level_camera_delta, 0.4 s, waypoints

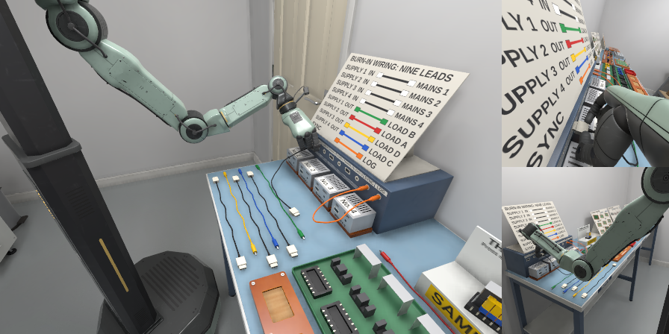R 216 434 815, 35 93 7, 22 -1 -98, 7, tips 20 38 128, 24 74 131, 8 54 75, -13 51 67. Base. Camera 547, -2 53 85, 100 4 0

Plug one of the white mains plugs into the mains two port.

R511501506500505500493t505523488i504478486m500500500r500500500 B500500500
